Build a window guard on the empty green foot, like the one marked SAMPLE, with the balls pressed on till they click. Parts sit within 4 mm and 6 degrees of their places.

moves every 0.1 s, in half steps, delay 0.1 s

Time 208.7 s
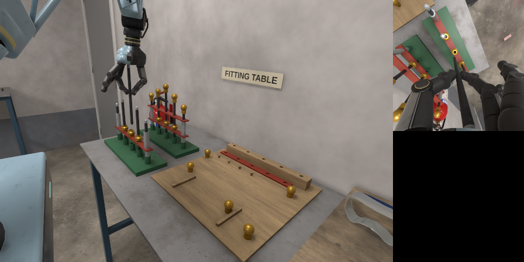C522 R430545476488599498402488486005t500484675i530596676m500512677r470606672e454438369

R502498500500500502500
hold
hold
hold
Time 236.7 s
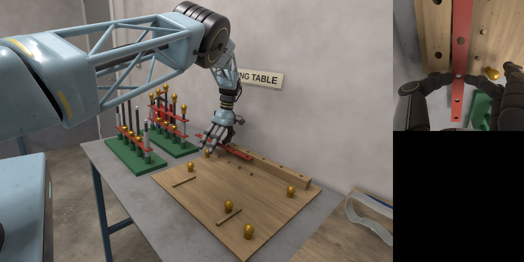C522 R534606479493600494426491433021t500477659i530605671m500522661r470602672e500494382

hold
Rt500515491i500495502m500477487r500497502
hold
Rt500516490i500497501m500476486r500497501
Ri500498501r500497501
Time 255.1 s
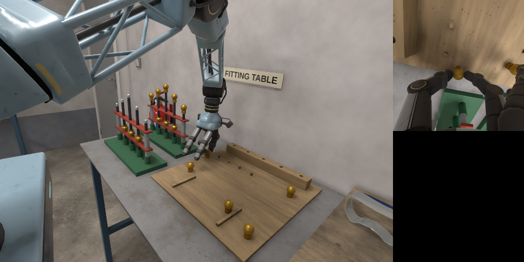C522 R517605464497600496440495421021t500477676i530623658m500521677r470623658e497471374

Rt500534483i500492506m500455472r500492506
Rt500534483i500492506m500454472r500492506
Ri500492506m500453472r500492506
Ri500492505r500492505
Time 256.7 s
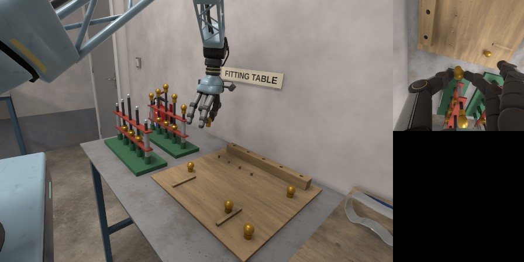C522 R516565464497600496439495421018t500478675i530595676m500520677r470594676e492452364

R458394503
R444400502
R426414502
R410430504
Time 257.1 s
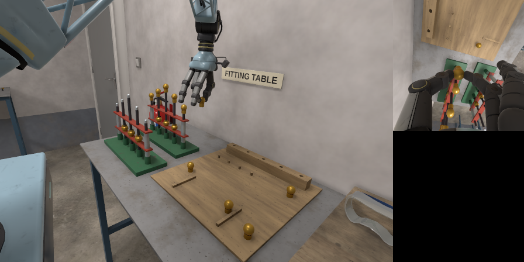C522 R506544465497600496439496421018t500478675i530595676m500520677r470594676e485443359

R396456505
R390476506
R386490506
R386496510
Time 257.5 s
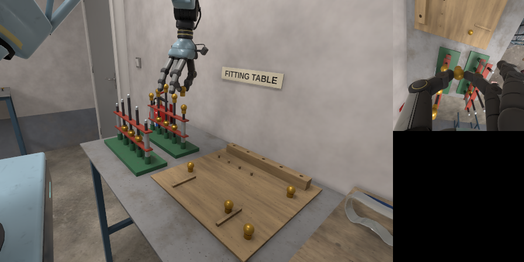C522 R482536466497600496439495421018t500478675i530595676m500520677r470594676e474435358

R385500516
R386502522
R388500528
R389500534500500502500e452512535
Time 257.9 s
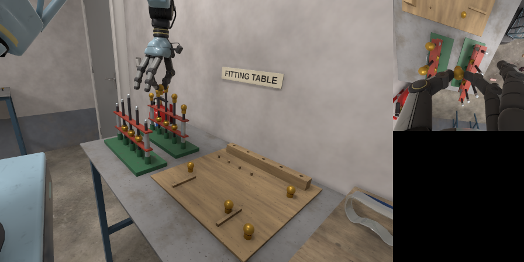C522 R459536470497600496439495421018t500478675i530595676m500520677r470594676e465435362

R392500542
R394500548
R399500553
R402502559
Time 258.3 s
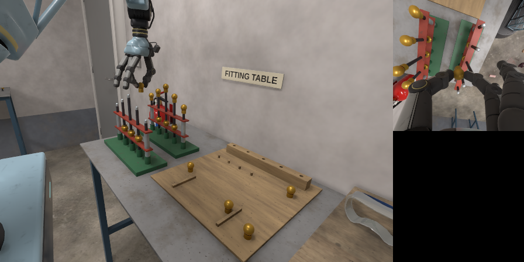C522 R438536480497600496439495421018t500479675i530595676m500520677r470594676e455440371

R402504563
R404506565
R406514564
R410526562
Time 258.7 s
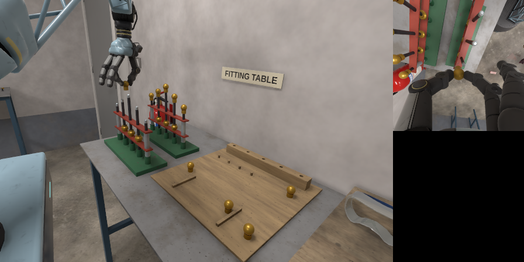C522 R420537491497600496439494421018t500479675i530595676m500520677r470594676e447449380

R419546555
R434558545
R461558528
R483546512
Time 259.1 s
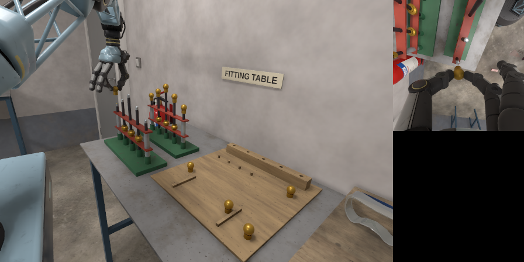C522 R404548502497600495439494421018t500479675i530595676m500520677r470594676e434467393

R498526502
hold
hold
hold
hold
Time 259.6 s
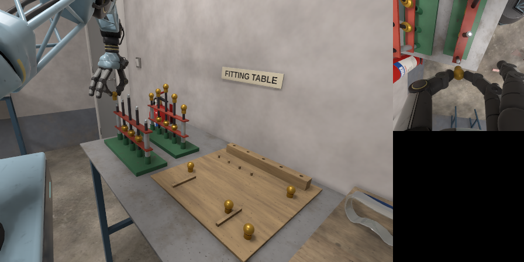C522 R404552503497600496439495421018t500479675i530595676m500520677r470594676e434468394

hold
R509504491
R516508484
R518510484
R511510491
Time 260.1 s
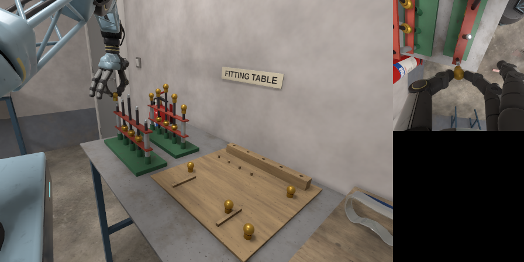C522 R405553501497600496439495421018t500479675i530595676m500520677r470594676e436466393

R504514496
R502516498
R502516498
R500518500
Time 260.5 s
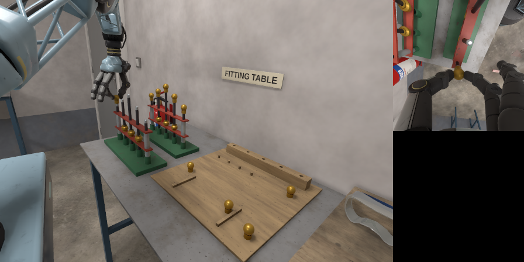C522 R407556500497600496439495421018t500479675i530595676m500520677r470594676e437466392

R500520500
R500522500
R500524498
R500532498
